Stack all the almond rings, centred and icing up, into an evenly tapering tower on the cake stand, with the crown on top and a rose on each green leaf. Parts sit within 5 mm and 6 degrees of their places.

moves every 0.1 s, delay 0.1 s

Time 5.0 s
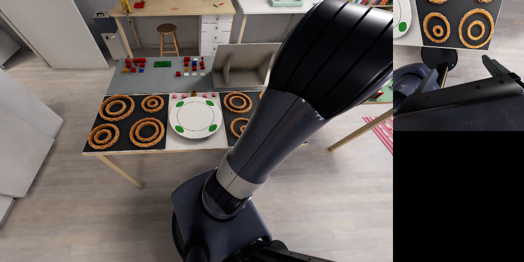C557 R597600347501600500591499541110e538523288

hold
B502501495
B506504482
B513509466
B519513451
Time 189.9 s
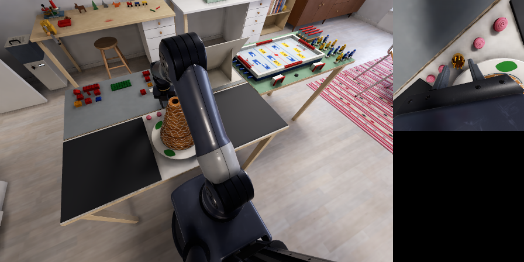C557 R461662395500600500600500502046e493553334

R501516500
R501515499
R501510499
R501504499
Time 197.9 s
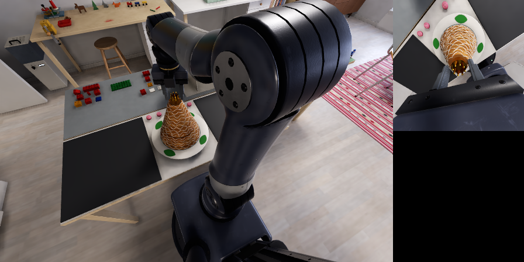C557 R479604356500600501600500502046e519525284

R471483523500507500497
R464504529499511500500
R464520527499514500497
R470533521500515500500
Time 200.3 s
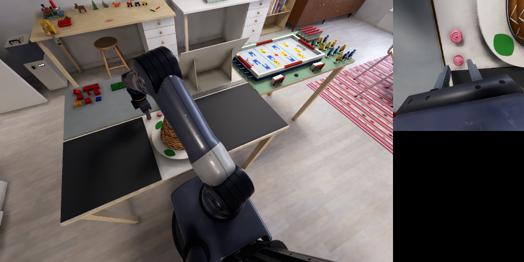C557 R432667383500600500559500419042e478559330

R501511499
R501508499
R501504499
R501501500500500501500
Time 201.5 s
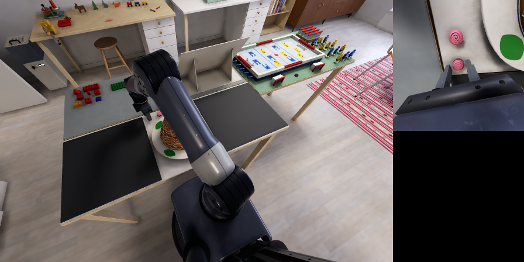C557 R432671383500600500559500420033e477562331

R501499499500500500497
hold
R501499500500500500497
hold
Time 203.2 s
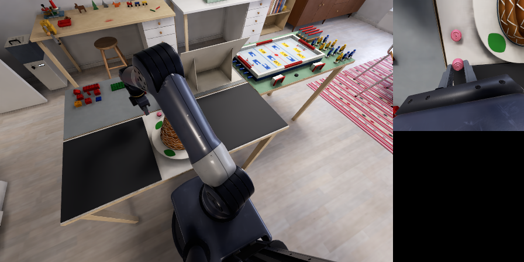C557 R432659383500600500559500420027e479556328

R501499500
hold
hold
hold
R509499492500504501500
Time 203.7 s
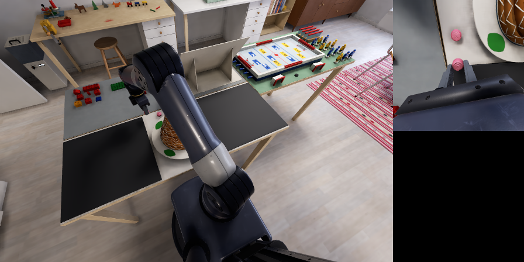C557 R432659383500600499559499420027e479556328

R516499485500508500500
R515497487501511500500
R511498491501514500500
R510499491500516500500
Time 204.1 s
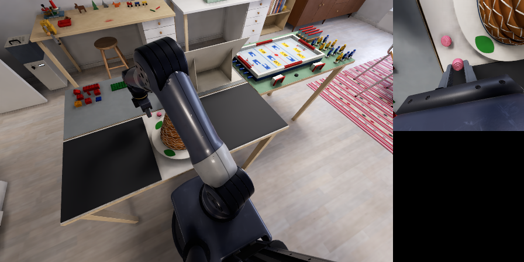C557 R437659379500600500548500412027e482552325

R510499491500515500500
R510499491500515500500
R510499491500516500500
R509498491500516500500
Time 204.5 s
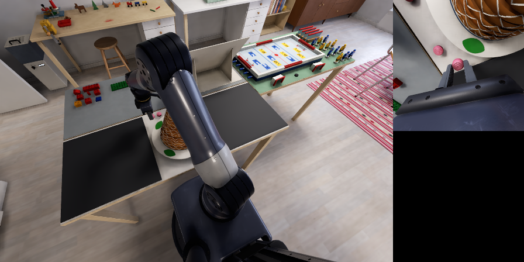C557 R441659375500600500526500403027e484548323

R510499491500515500500
R510499492500515500500
R510499492500516499500
R510499491500516499500
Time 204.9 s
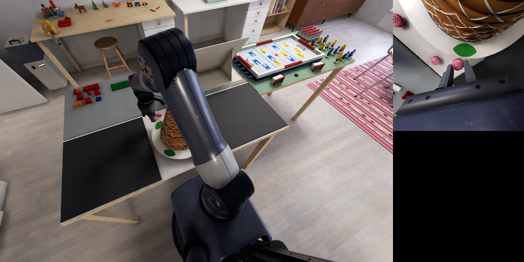C557 R445658371500600500502500400027e487545321

R509499491500515500500
R509499492500515500500
R508499493501515500500
R506499495501512500500
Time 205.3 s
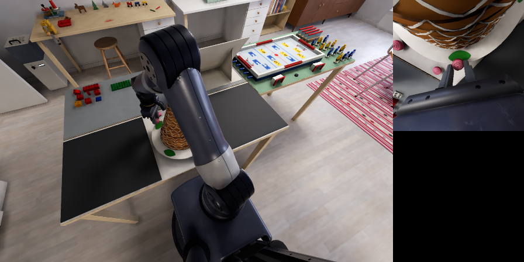C557 R449658368500600500478500402027e489543319

R504499496500509500500
hold
hold
hold
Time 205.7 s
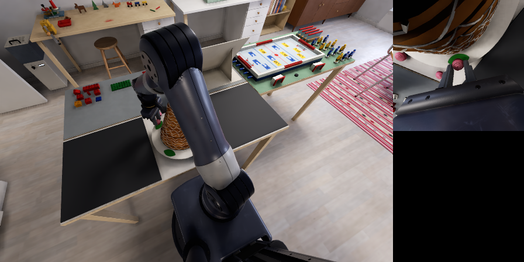C557 R450658367500600500468500405027e490542318

R501505499
R501510499
R501509499
R500505499
R500502499500500501500
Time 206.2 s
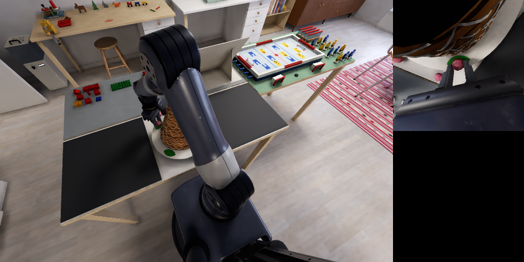C557 R450662366500600500468500405027e489543319

hold
hold
hold
R501499500500500500511
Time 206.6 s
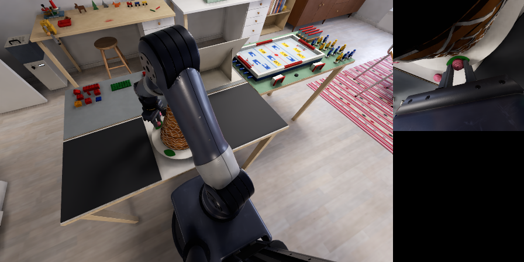C557 R450662366500600500468500405027e488544319

hold
hold
hold
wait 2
R501489499
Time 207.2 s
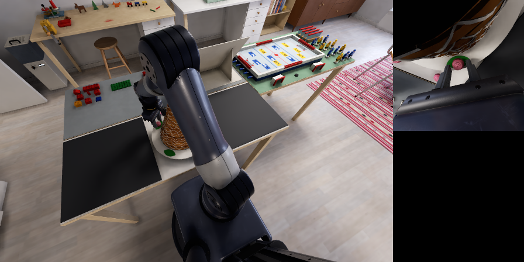C557 R450662366500600500468500405038e488544319

R501480501500499500500
R500481508500496500500
R498489515499492500503
R497495519499487500500
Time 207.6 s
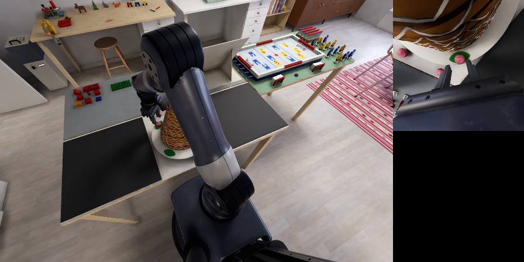C557 R449657369500600500472500404038e490543318

R497499520500484500500
R497501520500483500500
R498503519500484500500
R498506519500484500500
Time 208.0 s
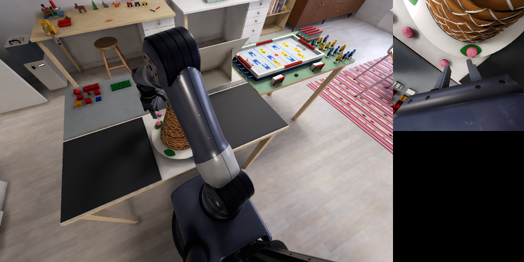C557 R448656378500600499496499400041e489545322

R498508518500483500500
R497510517500483501500
R498512515501483501500
R499512512501483500500
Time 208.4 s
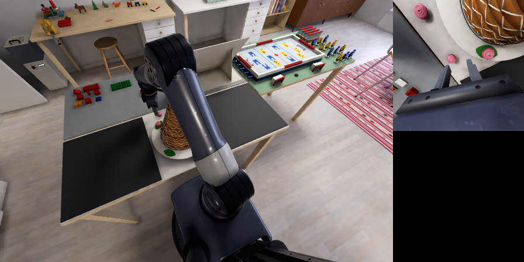C557 R447660385500600499521499402041e487551328

R499511509500484500500
R499508506500487500500
R500505504500491500500
R500502502
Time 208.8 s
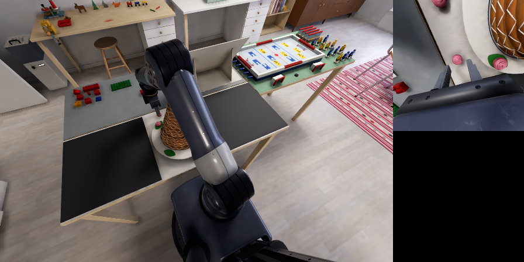C557 R446664389501600499542499409041e485556332

R501501500500499501500
hold
hold
R501504499
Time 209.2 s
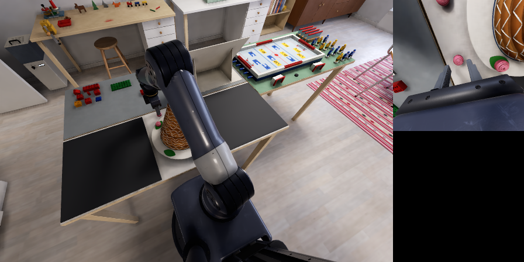C557 R446665390500600499544499410041e485556333

R501510499
R501512499
R501511499501500500500
R501508499
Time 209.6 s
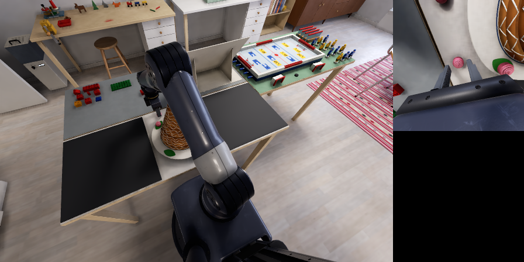C557 R446669389500600500544500410041e484558334

R501504499
hold
hold
R500499500500500500497
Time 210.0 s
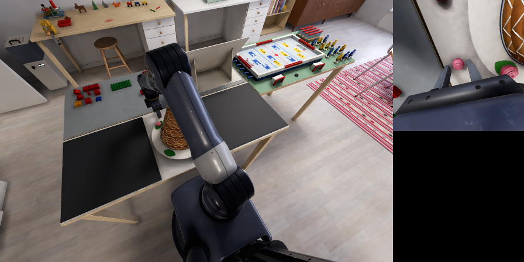C557 R446671389500600500544500410041e484559334

hold
R501499499
R501499499500500500497
hold
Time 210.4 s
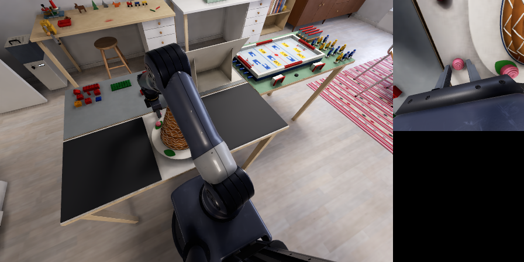C557 R446671389500600500544500410035e483559334

R501499500500500500497
hold
R501499499500500500497
R501499499
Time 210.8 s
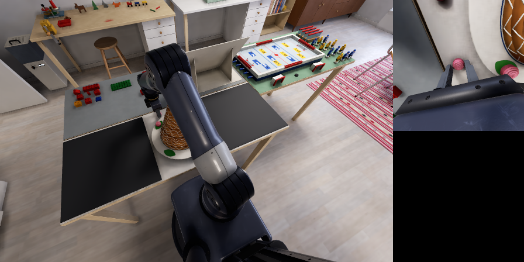C557 R446671390500600500544500410029e483559335

R501499499500500500497
hold
R501499500500500501497
hold
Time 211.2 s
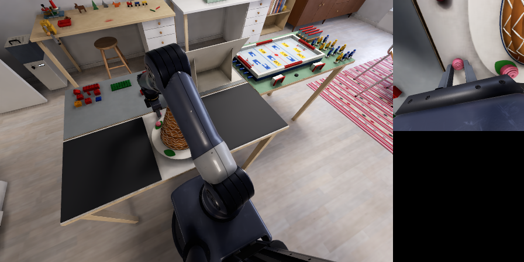C557 R446671389500600500544500410027e483559335

hold
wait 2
R501491499
R501483499501499500500
R501479499
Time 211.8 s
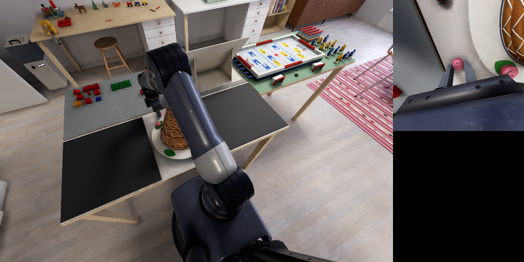C557 R446670390500600500544500410027e484559334

R501478499
R501480500
R501483499
R501490499
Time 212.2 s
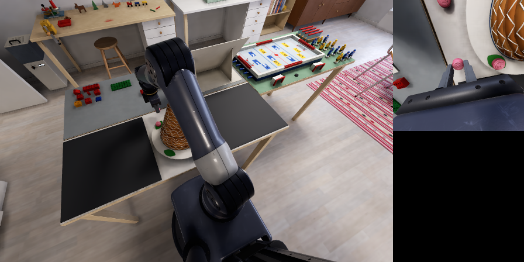C557 R446661389500600501545501411027e486554331

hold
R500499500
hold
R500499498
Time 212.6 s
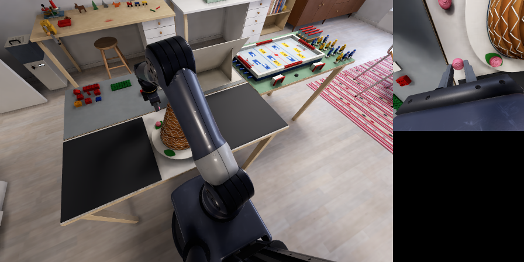C557 R446659389500600501545501411027e486553330

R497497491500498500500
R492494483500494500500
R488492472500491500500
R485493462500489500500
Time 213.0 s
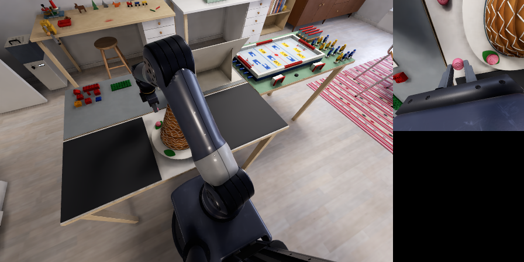C557 R444658386500600501548501412027e486552328

R486494456500487500500
R490497453499487500500
R496498451499488500500
R502499451500488500500
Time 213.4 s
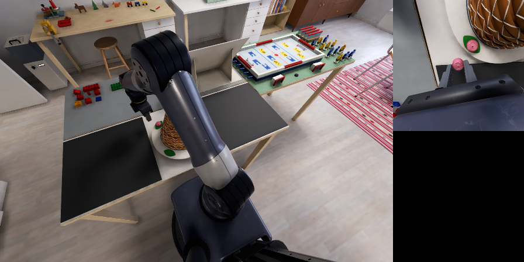C557 R438656368500600501564500423027e484545318

R510499452500487500500
R518499455499487500500
R526499458499487500500
R532499462499488500500
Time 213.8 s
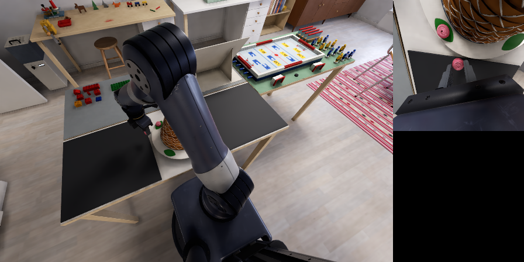C557 R441657347500600501577500437027e487539307

R537499467499488500500
R540500471499487500500
R538503478500487500500
R534505483500488500500
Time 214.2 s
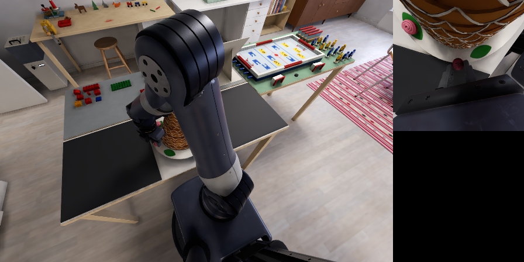C557 R456657332500600500588500453027e497532298

R526505488499491500500
R518504493499493500500
R509502497
R503500499500499499500
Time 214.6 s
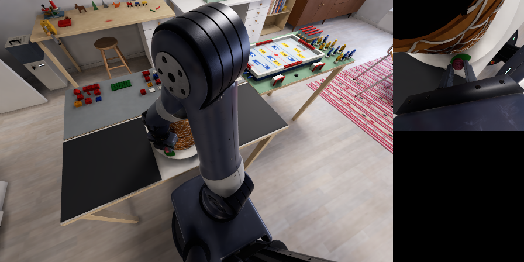C557 R467659326500600500594500466027e502530295

hold
hold
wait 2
R500500501
hold
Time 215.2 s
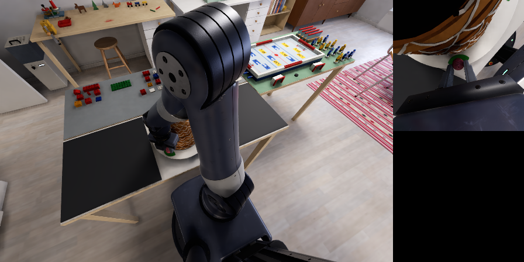C557 R468659326501600500595499467027e502529295

R501500501
hold
hold
hold
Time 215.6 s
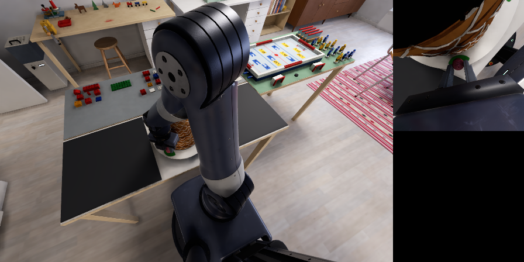C557 R468659327501600500595499467027e502530295

R500506498500500501500
R500512496
R501510497
R501506499
hold
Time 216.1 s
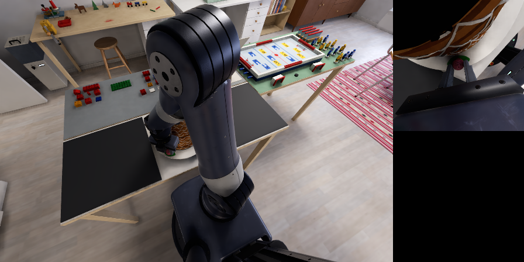C557 R468663326500600500595500467027e500531297

hold
R500500500501500501500
hold
hold
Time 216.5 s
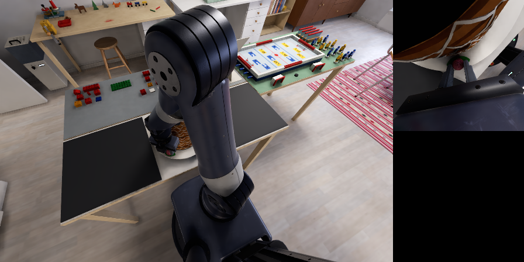C557 R468663326500600500594501467027e499531297

R501500500500500500511
hold
hold
hold
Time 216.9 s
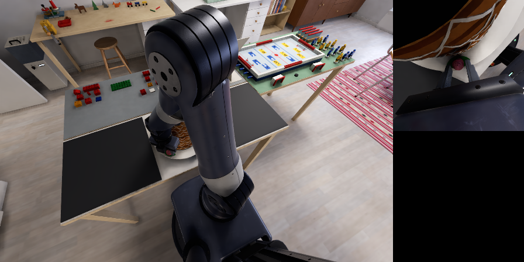C557 R468664326499600501595501467038e499531297

hold
hold
R501489500
R499478502499499500500
R488470510500496500500
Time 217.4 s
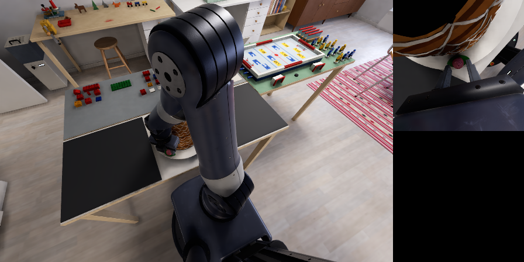C557 R468659325499600501595501468038e501529296

R476468518500493500500
R468471526500489500500
R464477531500487500500
R463487536500486500500
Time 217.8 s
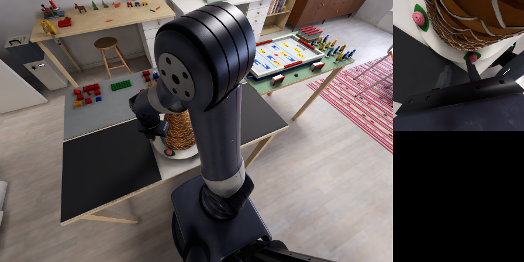C557 R456647335499600500598501480038e503529294

R464496539500486500500
R468500543500486500500
R474501547500486500500
R484502550500486500500
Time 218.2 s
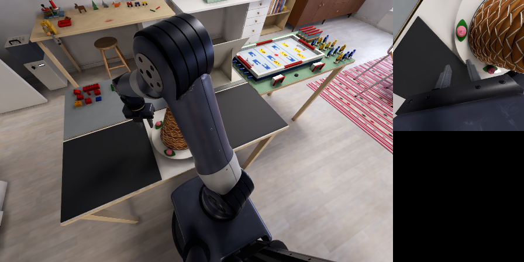C557 R442646353500600500600500502038e493535304

R493502553500486500500
R507502552500486501500
R519502549500486501500
R530501544501486500500
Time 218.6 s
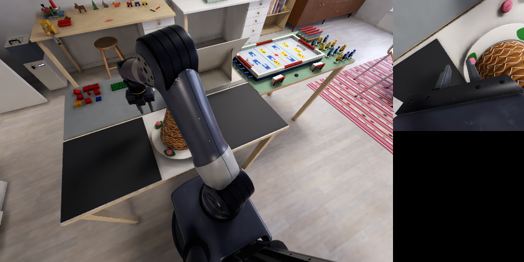C557 R441646375500600499597500523038e488543317

R538501540501486500500
R543501534500486500500
R545505530500486500500
R542516524501486500500
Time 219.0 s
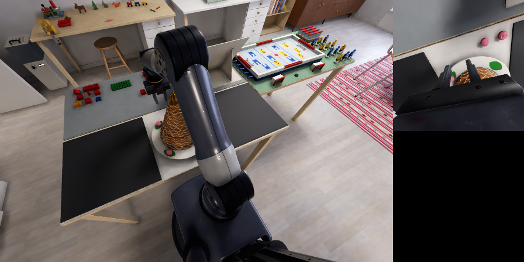C557 R458647392501600499590500543038e493546327

R538527519501486500500
R531532514500486500500
R524532511500486500500
R517525507500488500500
